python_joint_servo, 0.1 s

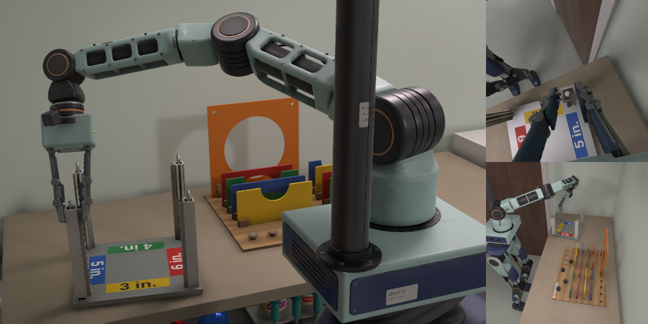R joints -20 73 63 54 -34 86 -106, 383 478 204, -45 8 -89, 17 99 0, 29. Torso joints 438. Base. Camera -798 524 696, 90 -30 -33, -32 -95 -2
arm.servo_j([-0.349, 1.281, 1.099, 0.944, -0.590, 1.508, -1.858])
arm.gripper.move(0.029)
torso.move(0.438)
base.move(0.000, 0.000, 0.000)

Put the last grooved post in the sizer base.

arm.servo_j([-0.349, 1.287, 1.096, 0.948, -0.592, 1.499, -1.860])
arm.gripper.move(0.000)
